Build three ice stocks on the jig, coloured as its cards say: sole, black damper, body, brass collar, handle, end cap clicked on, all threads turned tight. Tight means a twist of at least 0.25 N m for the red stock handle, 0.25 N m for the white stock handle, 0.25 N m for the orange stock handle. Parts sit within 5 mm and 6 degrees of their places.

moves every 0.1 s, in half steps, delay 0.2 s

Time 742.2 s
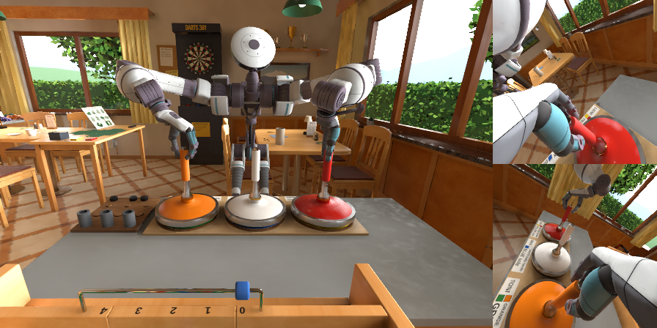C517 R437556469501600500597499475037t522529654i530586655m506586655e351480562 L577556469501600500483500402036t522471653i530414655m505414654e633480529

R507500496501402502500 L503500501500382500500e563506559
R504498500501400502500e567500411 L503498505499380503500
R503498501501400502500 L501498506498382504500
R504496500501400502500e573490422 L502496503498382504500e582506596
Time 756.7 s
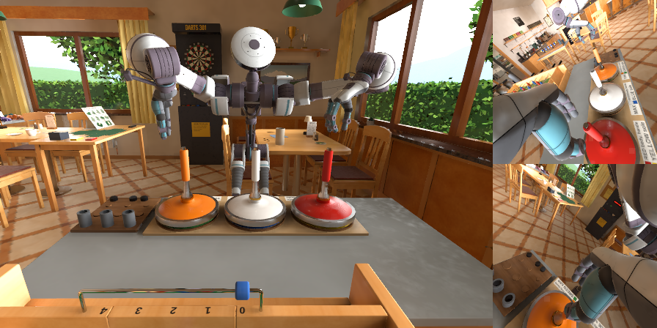C517 R418539462501600500471500596050t521523653i530593654m506593654e380464534 L587527472500600500584500555050t522477653i530407655m506406654e671485580

R425566542499452503500 L571504520500462500500
R423568543501444502500 L570512518499462498500e519542554
R422570542500440500500 L566518515499462498500e516540553
R422568542500438500500 L565522518499460498500e514532557
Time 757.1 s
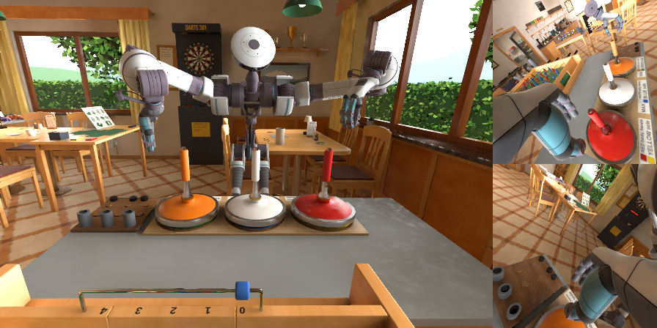C517 R402552470500600500447500585050t521523653i530593654m506593654e368469543 L602526476500600500567500574050t522477653i530407655m506406654e675492592

R423566543498438501500e431540573 L564520519500460500500
R424566545499440503500e428558580 L566520520500460500500
R424570545498440501500e423578595 L565522518502462499500
R423570543500440500500e426586604 L565524518501462497500
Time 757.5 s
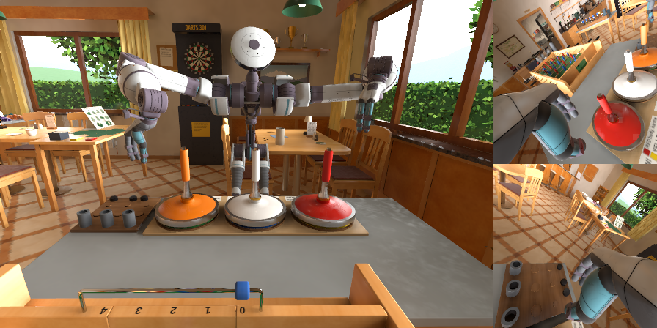C517 R386567479500600500416500555050t521523653i530593654m506593654e354478557 L615530480499600500543500590050t522477653i530407655m506406654e678498604

R422570544500440500500e432586615 L564522516501462497500
R423570543498438501500e439582624 L565522518499460498500
R423570543498438501500e449580633 L565522518499462498500e502518524
R423570543498440501500e459570638 L565522518499462498500
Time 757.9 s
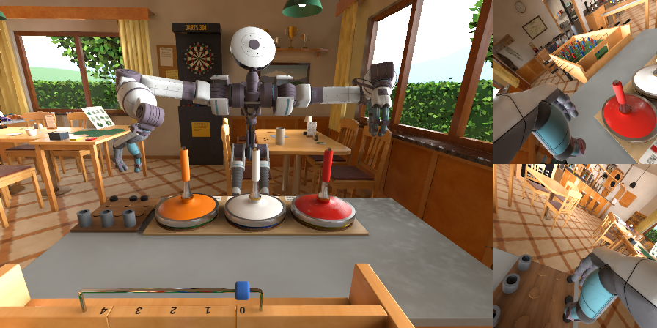C517 R370581488500600501401500515050t521523653i530593654m506593654e341494580 L629535483500600500517500599050t522477653i530407655m506406654e679504613

R422570544497440499500 L563520517499462498500
R429570540497440499500 L555520515499460498500
R436564537496440500500 L545514511501460497500
R448556530496438500500 L534512508502466499500
